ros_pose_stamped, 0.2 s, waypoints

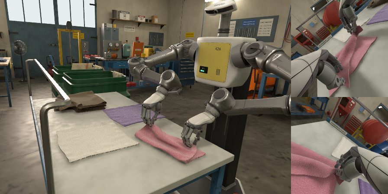R 567 44 872, 0 0 -100, 100 -1 0, 0, tips 18 49 132, 27 63 136, 7 63 135, -11 56 131. L 479 226 831, 8 -2 -100, -97 23 -8, 24, tips 15 -31 134, 25 -71 135, 7 -71 135, -11 -71 131. Base. Camera 1075 747 1236, -53 -80 -26, -84 54 4
right_pose: {position: {x: 0.5670, y: 0.0443, z: 0.8721}, orientation: {x: -0.712, y: -0.702, z: 0.000, w: 0.001}}
right_gripper: {position: 0.0000}
right_thumb: {thumb_x: 0.0185, thumb_y: 0.0487, thumb_z: 0.1316}
right_index: {index_x: 0.0274, index_y: 0.0635, index_z: 0.1358}
right_middle: {middle_x: 0.0065, middle_y: 0.0635, middle_z: 0.1354}
right_ring: {ring_x: -0.0110, ring_y: 0.0560, ring_z: 0.1315}
left_pose: {position: {x: 0.4794, y: 0.2258, z: 0.8310}, orientation: {x: -0.619, y: 0.784, z: -0.033, w: 0.027}}
left_gripper: {position: 0.0241}
left_thumb: {thumb_x: 0.0153, thumb_y: -0.0306, thumb_z: 0.1343}
left_index: {index_x: 0.0251, index_y: -0.0708, index_z: 0.1354}
left_middle: {middle_x: 0.0067, middle_y: -0.0709, middle_z: 0.1354}
left_ring: {ring_x: -0.0114, ring_y: -0.0711, ring_z: 0.1313}
base: {forward: 0.0000, left: 0.0000, turn_left: 0.000}

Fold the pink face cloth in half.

right_pose: {position: {x: 0.5671, y: 0.0442, z: 0.8721}, orientation: {x: -0.712, y: -0.702, z: 0.000, w: 0.001}}
right_thumb: {thumb_x: 0.0214, thumb_y: 0.0766, thumb_z: 0.1156}
right_index: {index_x: 0.0221, index_y: 0.0424, index_z: 0.1263}
right_middle: {middle_x: 0.0059, middle_y: 0.0511, middle_z: 0.1294}
right_ring: {ring_x: -0.0110, ring_y: 0.0558, ring_z: 0.1315}
left_pose: {position: {x: 0.4779, y: 0.2263, z: 0.8329}, orientation: {x: -0.618, y: 0.785, z: -0.032, w: 0.026}}
left_gripper: {position: 0.0367}
left_thumb: {thumb_x: 0.0142, thumb_y: -0.0235, thumb_z: 0.1344}
left_index: {index_x: 0.0251, index_y: -0.0780, index_z: 0.1355}
left_middle: {middle_x: 0.0067, middle_y: -0.0780, middle_z: 0.1354}
left_ring: {ring_x: -0.0114, ring_y: -0.0783, ring_z: 0.1312}
